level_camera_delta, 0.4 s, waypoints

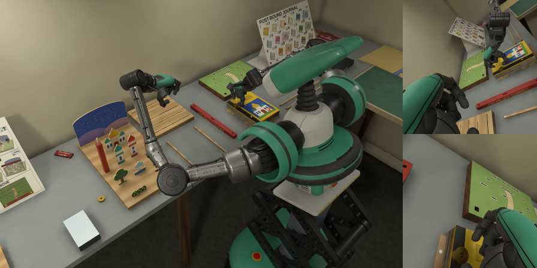R 159 937 1214, 0 100 0, -38 0 92, 20, tips 16 22 107, 17 71 108, 6 43 72, -10 40 63, -22 39 57. L -113 730 968, 16 96 21, -56 26 -79, 17, tips 17 -24 106, 17 -69 108, 7 -43 74, -10 -40 66, -21 -39 59. Base. Camera 992, 0 68 73, 100 0 0

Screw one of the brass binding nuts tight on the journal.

R500500500500500500509t502492510i500511512m499504519r500500502l500500502 L500500500t500500500i500500500m500500499r500500500l500500499
